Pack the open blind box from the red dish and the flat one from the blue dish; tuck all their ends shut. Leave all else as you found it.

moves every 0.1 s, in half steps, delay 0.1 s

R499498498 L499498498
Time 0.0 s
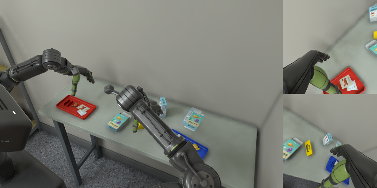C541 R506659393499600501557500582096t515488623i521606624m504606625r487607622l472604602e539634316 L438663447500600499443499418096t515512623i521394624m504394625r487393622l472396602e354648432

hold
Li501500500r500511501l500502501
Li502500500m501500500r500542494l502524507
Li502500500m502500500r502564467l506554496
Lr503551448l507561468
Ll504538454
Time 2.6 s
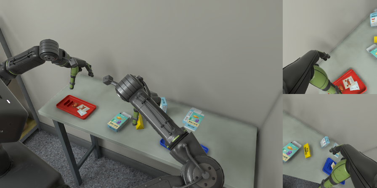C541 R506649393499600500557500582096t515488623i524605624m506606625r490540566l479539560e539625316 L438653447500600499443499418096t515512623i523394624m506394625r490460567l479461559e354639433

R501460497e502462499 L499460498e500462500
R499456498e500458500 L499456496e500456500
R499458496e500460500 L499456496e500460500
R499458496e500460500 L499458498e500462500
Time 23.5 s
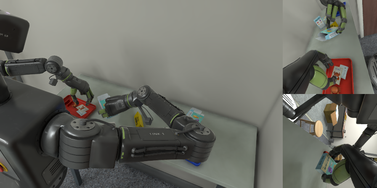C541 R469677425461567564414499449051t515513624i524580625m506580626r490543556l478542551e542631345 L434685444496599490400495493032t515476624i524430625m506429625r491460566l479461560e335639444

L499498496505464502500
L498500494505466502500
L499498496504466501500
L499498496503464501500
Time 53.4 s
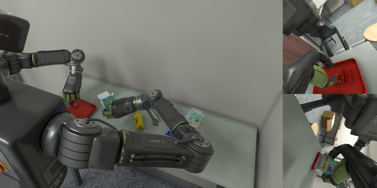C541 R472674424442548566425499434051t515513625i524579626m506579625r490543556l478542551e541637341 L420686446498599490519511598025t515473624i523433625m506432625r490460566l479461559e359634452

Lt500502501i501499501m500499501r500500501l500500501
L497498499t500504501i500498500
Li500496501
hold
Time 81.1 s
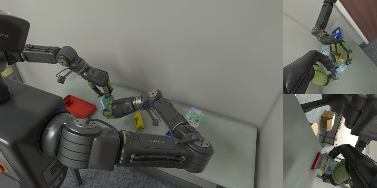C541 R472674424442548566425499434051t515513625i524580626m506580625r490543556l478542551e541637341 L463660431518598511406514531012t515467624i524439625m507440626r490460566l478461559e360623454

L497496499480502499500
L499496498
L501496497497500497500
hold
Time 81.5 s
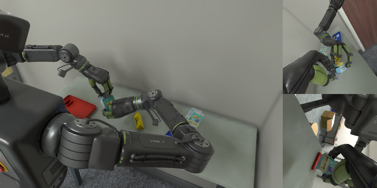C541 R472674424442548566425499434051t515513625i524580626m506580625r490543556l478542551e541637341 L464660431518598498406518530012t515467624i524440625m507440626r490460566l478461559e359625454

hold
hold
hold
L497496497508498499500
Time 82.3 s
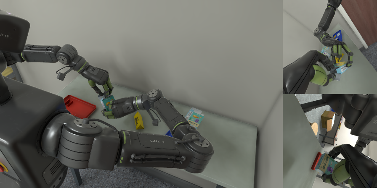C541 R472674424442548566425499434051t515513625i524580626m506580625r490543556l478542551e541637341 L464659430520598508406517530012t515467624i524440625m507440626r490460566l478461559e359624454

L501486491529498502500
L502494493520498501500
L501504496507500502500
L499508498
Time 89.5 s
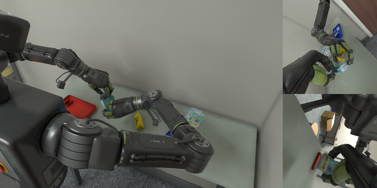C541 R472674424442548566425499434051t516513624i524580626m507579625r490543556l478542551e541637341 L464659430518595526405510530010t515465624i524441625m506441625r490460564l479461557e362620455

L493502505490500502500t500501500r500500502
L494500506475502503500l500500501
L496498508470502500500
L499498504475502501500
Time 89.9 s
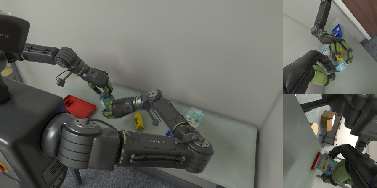C541 R472674424442548566425499434051t516513624i524580626m507579625r490543556l478542551e541637341 L463660431517597517405511530012t515467624i524440625m506440625r490460566l479461559e360621455

L500496500478502499500
L500494500480502499500
L497496499487502498500
L499498496
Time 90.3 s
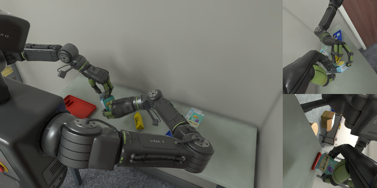C541 R472674424442548566425499434051t516513624i524580626m507579625r490543556l478542551e541637341 L463660431517598500406517529012t515467624i524440625m506440625r490460566l478461559e358623454

L499498496499500498500
L499496498
hold
hold
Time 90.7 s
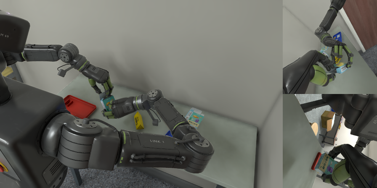C541 R472674424442548566425499434051t516513624i524580626m507579625r490543556l478542551e541637341 L464659431518598497406518529012t515467624i524440625m506440625r490460566l478461559e358624454

Rt500518497m499492499 L497496497508498499500
L499496496518498498500
L498494494520498497500e499486503
L498494494521496499500
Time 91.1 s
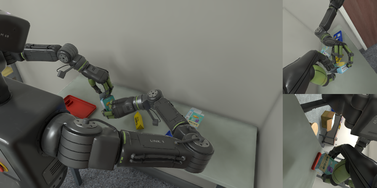C541 R472674424442548566425499434051t515514624i524580626m507580625r490543556l478542551e541637341 L464659431519598504406517529012t515467624i524440625m506440625r490460566l478461559e358623454

L499490492528496501500
L500488489531498504500
L502492493
L501502496506500500500
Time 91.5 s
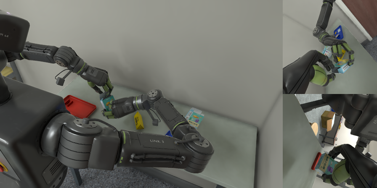C541 R472674424442548566425499434051t515514624i524580626m506580625r490543556l478542551e541637341 L464657430518595523405511530012t515467624i524440625m506440625r490460566l478461559e361619455

L497508499
L497508499500500500500
L496506501
L494504502
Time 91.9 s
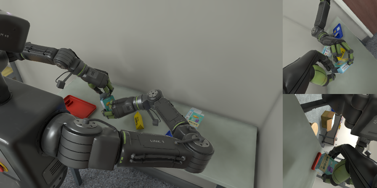C541 R472674424442548566425499434051t515514624i524580626m506580625r490543556l478542551e541637341 L464659430518595526405510530012t515467624i524440625m506440625r490460566l478461559e362619455

L493504505
L493504505498500501500
L493502505485502501500
L496500506473502501500
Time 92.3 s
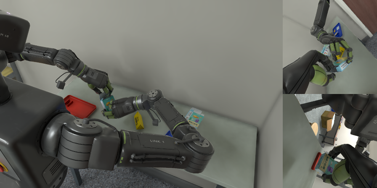C541 R472674424442548566425499434051t515514624i524580626m506580625r490543556l478542551e541637341 L463660431518595525405510530012t515467624i524440625m506440625r490460566l478461559e361620455

L498498505473502501500
L499496503477502500500
L498496501478502499500
L498496501481502500500
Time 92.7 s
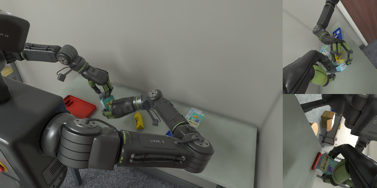C541 R472674424442548566425499434051t515514624i524580626m506580625r490543556l478542551e541637341 L463660431517598506405515529012t515467624i524440625m506440625r490460566l478461559e359621454

L500496500489502498500
L501496497
L499496496499500498500
hold
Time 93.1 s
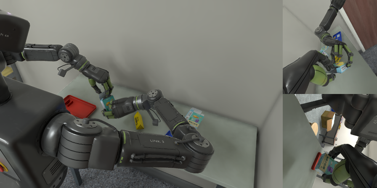C541 R472674424442548566425499434051t515514624i524580626m506580625r490543556l478542551e541637341 L463660431518598497406518529012t515467624i524440625m506440625r490460566l478461559e358623454

hold
Rt502518498
L499500498502500499500e503492501
L501498496509498497500
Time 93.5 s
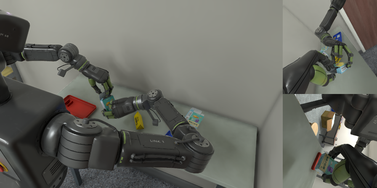C541 R472674424442548566425499434051t515514624i524580626m506580625r490543556l478542551e541637341 L463660431518598497406518529012t515467624i524440625m506440625r490460566l478461559e358623454

L501496491517496494500
L500498489521496494500
L502498489519496495500
L505498490512500504500
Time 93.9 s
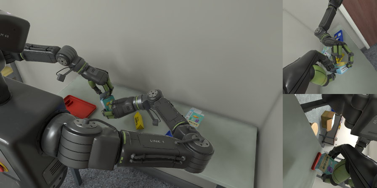C541 R472674424442548566425499434051t516513625i524580626m506580625r490543556l478542551e541637341 L464660430521597508406518529012t515467624i524440625m506440625r490460566l478461559e358621454

L507502489505502515500
L509506488509500518500
L509508488517500517500
L505502492514500514500
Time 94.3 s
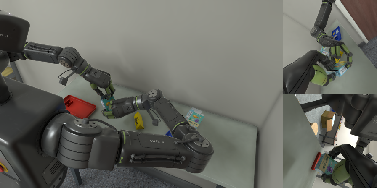C541 R472674424442548566425499434051t516513625i524580626m506580625r490543556l478542551e541637341 L466661428514598516405509530012t515467624i524440625m506440625r490460566l478461559e365619455

L501498496505500513500
hold
Rt499518497 Lm500498501
hold
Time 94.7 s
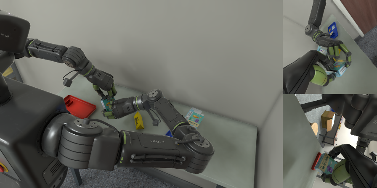C541 R472674423442548566425499434051t517514625i524580626m506580625r490543556l478542551e541637341 L466661428505597522405498530012t515467624i524440625m506441624r490460566l478461559e371615455

hold
Lm500497502
hold
L496494499501500496500
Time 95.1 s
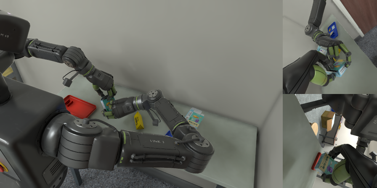C541 R472674424442548566425499434051t516514624i524580626m506580625r490543556l478542551e541637341 L466661428505597522405498530012t515467624i524440625m506441625r490460566l478461559e371615455

L492486501499500492500
L491478503500500487500m501497501
L489470506500500483500m501500500
L487470511494500483500m500501499
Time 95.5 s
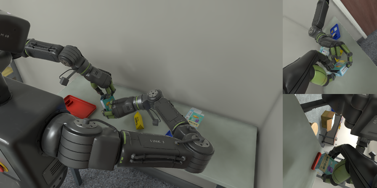C541 R472674424442548566425499434051t515514624i524580626m506580625r490543556l478542551e541637341 L465658428512597522405505530013t515467624i524440625m506438626r490460566l478461559e367616455

L486476514485500488500
L485480518482500492500
L483484519481502494500m500501500
L488488513486502497500
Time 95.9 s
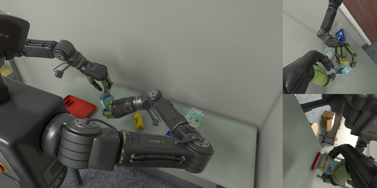C541 R472674424442548566425499434051t515514624i524580626m506580626r490543556l478542551e541637341 L463653431520597511406516529012t515467624i524440625m506439625r490460566l478461559e359617455

hold
hold
hold
hold
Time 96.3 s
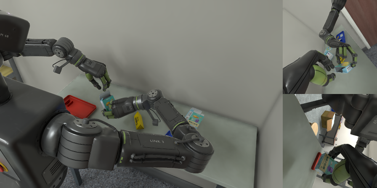C541 R472674424442548566425499434051t515514624i524580626m506580626r490543556l478542551e541637341 L462652432521597507406519529012t515467624i524440625m506440626r490460566l478461559e356618454

L484506514499500496500
L472514527496500495500e457508492
L467522533496500495500e458512490
L472526529
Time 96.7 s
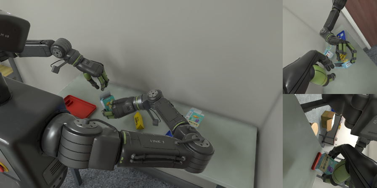C541 R472674424442548566425499434051t515514624i524580626m506580626r490543556l478542551e541637341 L459654436524597505406521528012t515467624i524440625m506440626r490460566l478461559e351619453

L482528519
L492526507
L501518496
L508510487
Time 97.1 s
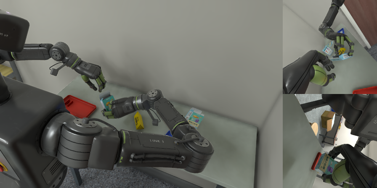C541 R472674424442548566425499434051t515514624i524580626m506580626r490543556l478542551e541637341 L456660440524597504407522528012t515467624i524440625m506440626r490460566l478461559e346622452

L514500480
L518494474
L520492474
L520490474
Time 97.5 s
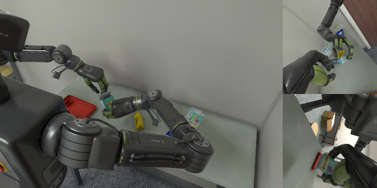C541 R472674424442548566425499434051t515514624i524580626m506580625r490543556l478542551e541637341 L459661436524597504407522528012t515467624i524440625m506440626r490460566l478461559e350623453

L516490475
L515490477502500499500
L513496478511500500500
L511500479518498502500
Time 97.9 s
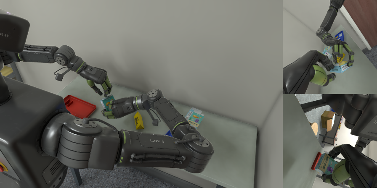C541 R472674424442548566425499434051t515514624i524580626m506580626r490543556l478542551e541637341 L463659431524597506407521529012t515467624i524440625m506440626r490460566l478461559e355623454

L509500484513498508500
L509502488505500515500
L509506490509502518500e546474505
L507508489517500517500e548470504
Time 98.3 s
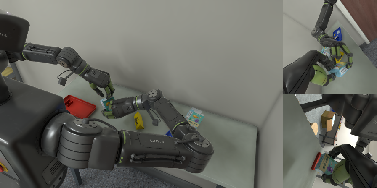C541 R472674424442548566425499434051t515514624i524580626m506580626r490543556l478542551e541637341 L465660428516598515405511530012t515467624i524440625m506440626r490460566l478461559e362621455

L504504492514500516500
L501498496506500511500m500499500
L497488499501500502500
L496484499499500492500
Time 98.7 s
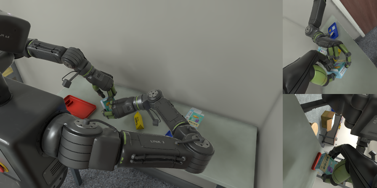C541 R472674424442548566425499434051t515514624i524580626m506580626r490543556l478542551e541637341 L466661427507597523405500530012t515467624i524440625m506440625r490460566l478461559e370615455

L492480503500500487500
L489480506500500487500
L486486509504500488500
L486492509509498488500
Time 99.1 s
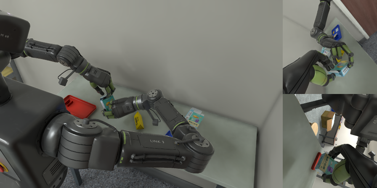C541 R472674424442548566425499434051t515514624i524580626m506580626r490543556l478542551e541637341 L465657428515596523405508530012t515467624i524440625m506440625r490460566l478461559e366616455

L491500505506498494500
L496506499
L499508496
L499508498
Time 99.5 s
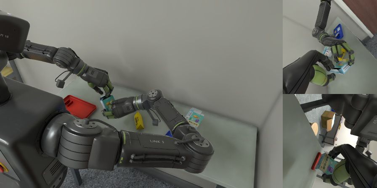C541 R472674424442548566425499434051t515514624i524580626m506580626r490543556l478542551e541637341 L464658430519595526405510530012t515467624i524440625m506440625r490460566l478461559e362617455

L498506501
L494504502
L491504505
L491504505498500501500
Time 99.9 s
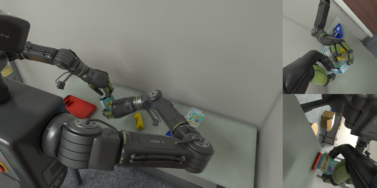C541 R472674424442548566425499434051t515514624i524580626m506580626r490543556l478542551e541637341 L464659430519595526405510530012t515467624i524440625m506440625r490460566l478461559e362618455

L494502506485502501500
Rt502518498 L496500506473504501500
L498498505473502501500
L499496503477502500500
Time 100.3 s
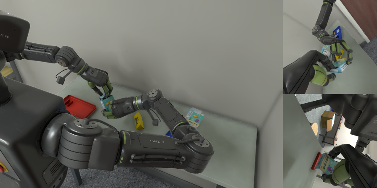C541 R472674424442548566425499434051t515514624i524580626m506580626r490543556l478542551e541637341 L463660431518598513406513530012t515467624i524440625m506440625r490460566l478461559e359619455

L500496500478502499500
L500496500483502500500
L499496498489502500500
L499496498497500497500
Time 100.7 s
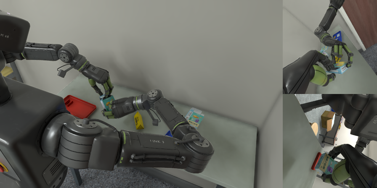C541 R472674424442548566425499434051t516514625i524580626m506580626r490543556l478542551e541637341 L463659431518598499406517529012t515467624i524440625m506440625r490460566l478461559e358621454

L499498498
hold
hold
hold
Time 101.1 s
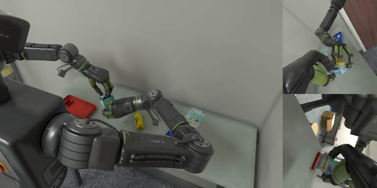C541 R472674424442548566425499434051t516514625i524580626m506580626r490543556l478542551e541637341 L464659431519598498406519529012t515467624i524440625m506440625r490460566l478461559e358622454

L497498497499500496500
L499498496500500494500
L500502494501498491500
L500502494500498489500
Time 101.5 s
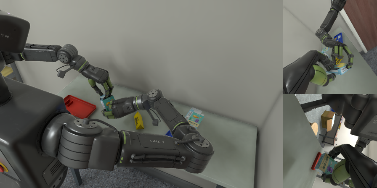C541 R472674424442548566425499434051t516514625i524580626m506580626r490543556l478542551e541637341 L464659430522598498407522529012t515467624i524440625m506440625r490460566l478461559e357622454

L501502496
hold
L499498498499500498500
hold
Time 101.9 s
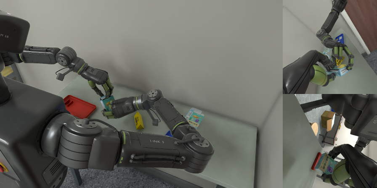C541 R472674424442548566425499434051t516514625i524580626m506580626r490543556l478542551e541637341 L465660430526597498407525528012t515467624i524440625m506440625r490460566l478461559e356624454

Rt500518497
hold
hold
L497498499
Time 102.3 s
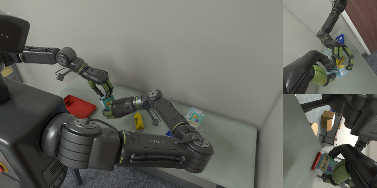C541 R472674424442548566425499434051t515514624i524580626m506580626r490543556l478542551e541637341 L465660429527596498408526528012t515467624i524440625m506440625r490460566l478461559e355624454

L496496501501500504500
L495492504500502513500
hold
L499500496501500496500e496496499
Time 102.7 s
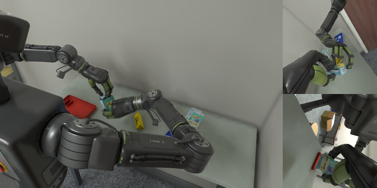C541 R472674424442548566425499434051t515514624i524580626m506580626r490543556l478542551e541637341 L464659430521598498407521529012t515467624i524440625m506440625r490460566l478461559e357623454

L500502494500498489500e484508497
L498500494499498492500
hold
hold
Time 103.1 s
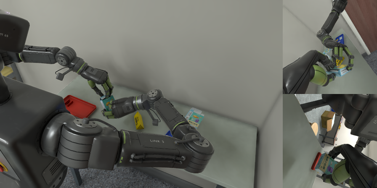C541 R472674424442548566425499434051t515514624i524580626m506580626r490543556l478542551e541637341 L464660429526596498407526528012t515467624i524440625m506440625r490460566l478461559e355624454

hold
hold
L499500498501500497500
L499502498
L499502496501498496500
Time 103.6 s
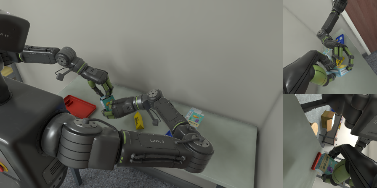C541 R472674424442548566425499434051t515514624i524580626m506580626r490543556l478542551e541637341 L465660429527596498408527528012t515467624i524440625m506440625r490460566l478461559e355624454

L501502496501498496500
L499502496502498493500
L498502494502498493500
L498500494500498494500
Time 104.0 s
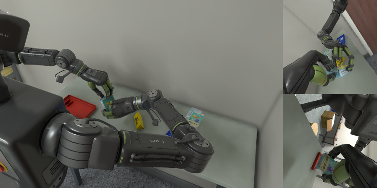C541 R472674424442548566425499434051t515514624i524580626m506580626r490543556l478542551e541637341 L465661429531595499408530527012t515467624i524440625m506440625r490460566l478461559e354625453

L501498496502498495500
L502498493514496497500
L502498489523494500500
L505498490522496503500
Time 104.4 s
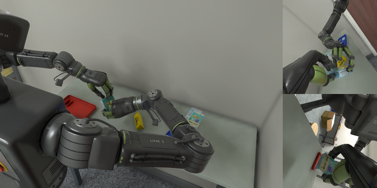C541 R472674424442548566425499434051t515514624i524580626m506580626r490543556l478542551e541637341 L465661428534594504409532526012t515467624i524440625m506439625r490460566l478461559e354627453

L506496494515498505500
L505498496
L504498499501500504500
L499492504499502509500
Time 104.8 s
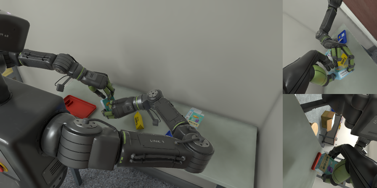C541 R472674424442548566425499434051t515514624i524580626m506580626r490543556l478542551e541637341 L467661427531594515407526527013t514467624i524440625m506439625r490460566l478461559e358626454

L495482508498504513500t501499500e515458507
L495474510500504519500
L499474509502502523500
L499482504
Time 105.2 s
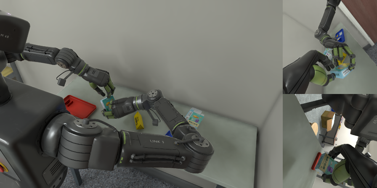C541 R472674424442548566425499434051t515514624i524580626m506580626r490543556l478542551e541638341 L466658429522596515406517530012t515467624i524440625m506439625r490460566l478461559e361619455

L498494501499500504500
hold
hold
hold
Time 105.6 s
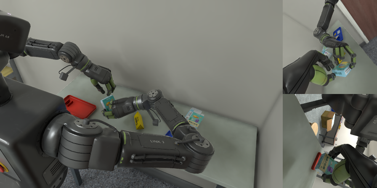C541 R472674424442548566425499434051t515514624i524580626m506580626r490543556l478542551e541637341 L466656430515598515405510530012t515466624i524440625m506439625r490460566l478461559e364616455

hold
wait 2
R495498504499506496500 L486484509t500509500i500492500m500492500
R492496507495514493500 L474470522t500521500i500480500m500480500
R487494511491522493500 L450466539498496501500t500528500i500473500m500474500
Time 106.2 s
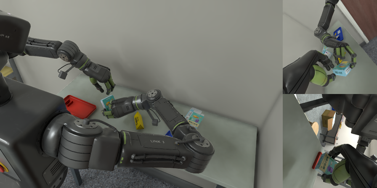C541 R471674424445549567422500437051t515514624i524580626m506580626r490543556l478542551e541637341 L465654431515598515405510530020t515471625i524436625m506435625r490460566l478461559e363615455

R485494516488530490500 L431470555497490503500i500479500m500479500
R484494521487534488500 L418480562495486504500
R483494523487534488500 L416488562493484505500
R483496523486534490500 L416498562491484505500e424496477
